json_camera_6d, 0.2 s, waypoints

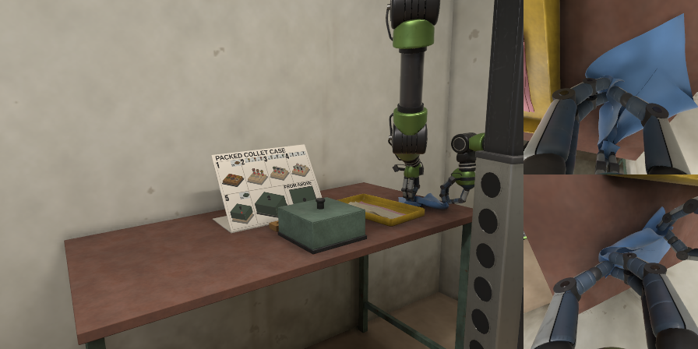R 723 100 1488, -25 76 60, -49 -63 60, 0, tips 0 -6 142, 12 6 144, -12 6 144. L 622 95 1596, 2 98 21, 74 -16 65, 0, tips 0 7 142, 12 -9 145, -12 -8 145. Base. Camera 474, -4 -98 -20
{"right": {"position": [0.723, 0.100, 1.488], "rotation": [-0.837, 0.142, -0.529, -0.488, -0.631, 0.603], "gripper": 0.000, "thumb": [0.000, -0.006, 0.142], "index": [0.012, 0.006, 0.144], "middle": [-0.012, 0.006, 0.144]}, "left": {"position": [0.622, 0.095, 1.596], "rotation": [-0.669, -0.147, 0.728, 0.743, -0.157, 0.651], "gripper": 0.000, "thumb": [0.000, 0.007, 0.142], "index": [0.012, -0.009, 0.145], "middle": [-0.012, -0.008, 0.145]}, "base": [0.000, 0.000, 0.000]}

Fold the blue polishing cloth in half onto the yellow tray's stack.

{"right": {"position": [0.723, 0.100, 1.488], "rotation": [-0.837, 0.142, -0.529, -0.488, -0.631, 0.603], "gripper": 0.001, "thumb": [0.000, 0.005, 0.137], "index": [0.012, -0.002, 0.140], "middle": [-0.012, -0.003, 0.140]}, "left": {"position": [0.618, 0.078, 1.589], "rotation": [-0.662, -0.146, 0.735, 0.750, -0.147, 0.645], "gripper": 0.000, "thumb": [0.000, -0.002, 0.138], "index": [0.012, 0.001, 0.141], "middle": [-0.012, 0.001, 0.141]}, "base": [0.000, 0.000, 0.000]}
